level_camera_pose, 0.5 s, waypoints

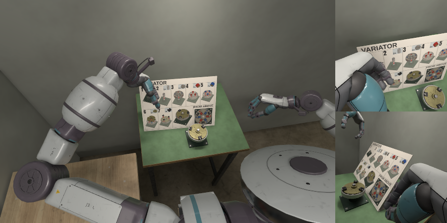R 433 844 584, -49 86 -15, -70 -28 66, 0, tips 20 51 152, 30 65 155, 5 64 154. L -54 705 564, 48 80 -36, 15 -48 -86, 70, tips 21 -13 154, 30 -103 155, 6 -103 155. Base. Camera 1029, 0 81 58, 100 0 0
R608711396451586485430472566000t500500500i500500500m500500500 L487676391548580464515452414070t500500500i500500500m500500500 B500500500

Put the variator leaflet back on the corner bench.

Rt501502500i500497499m500498498 L486677389548579462514451414070t500501500
